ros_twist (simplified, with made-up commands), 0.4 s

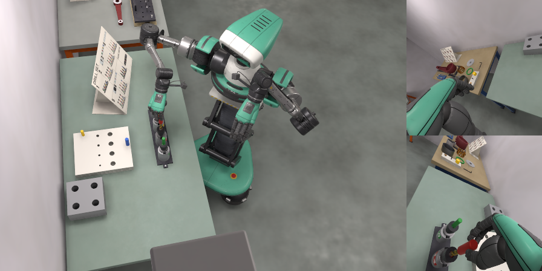R 402 -243 266, 0 -1 -100, 97 23 0, 14, tips 15 31 125, 24 60 126, 6 61 125, -10 42 57, -22 41 52. L 437 153 539, 0 0 -100, -100 0 0, 96, tips 15 12 123, 21 -106 124, 4 -106 125, -13 -107 122, -28 -104 102. Base. Camera 1299 337 1834, -49 -19 -85, -47 88 8

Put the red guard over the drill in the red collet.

right_twist: {linear: {x: 0.001, y: -0.006, z: -0.069}, angular: {x: 0.00, y: 0.00, z: 0.00}}
right_gripper: {position: 0.000}
right_thumb: {thumb_x: 0.000, thumb_y: 0.000, thumb_z: 0.000}
right_index: {index_x: 0.000, index_y: 0.000, index_z: 0.000}
right_middle: {middle_x: 0.000, middle_y: 0.000, middle_z: 0.000}
right_ring: {ring_x: 0.000, ring_y: 0.000, ring_z: 0.000}
right_little: {little_x: 0.000, little_y: 0.000, little_z: 0.000}
left_twist: {linear: {x: 0.000, y: 0.000, z: 0.000}, angular: {x: 0.00, y: 0.00, z: 0.00}}
left_gripper: {position: 0.096}
left_thumb: {thumb_x: 0.000, thumb_y: 0.000, thumb_z: 0.000}
left_index: {index_x: 0.000, index_y: 0.000, index_z: 0.000}
left_middle: {middle_x: 0.000, middle_y: 0.000, middle_z: 0.000}
left_ring: {ring_x: 0.000, ring_y: 0.000, ring_z: 0.000}
left_little: {little_x: 0.000, little_y: 0.000, little_z: 0.000}
cmd_vel: {linear: {x: 0.000, y: 0.000}, angular: {z: 0.000}}
